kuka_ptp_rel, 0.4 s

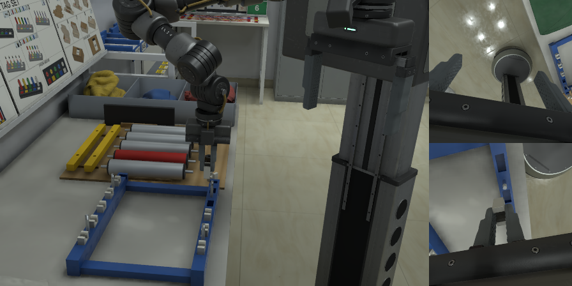R joints 76 33 -116 128 -71 -29 140, 331 -225 148, 0 0 -100, -69 73 0, 15. L joints 130 27 -129 90 -72 34 147, 565 289 490, 0 0 -100, 0 -100 0, 110. Torso joints 914. Base. Camera 1097 597 691, -64 -66 -39, -73 68 3

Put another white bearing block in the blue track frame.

R: PTP_REL {A1 -7.70, A2 -2.39, A3 0.65, A4 -9.55, A5 3.68, A6 -3.96, A7 -6.99}
R: GRIP(0.0)
L: PTP_REL {A1 -0.18, A2 0.27, A3 -0.13, A4 -0.01, A5 0.16, A6 -0.17, A7 -0.20}
SET_torso({t1 1.4})
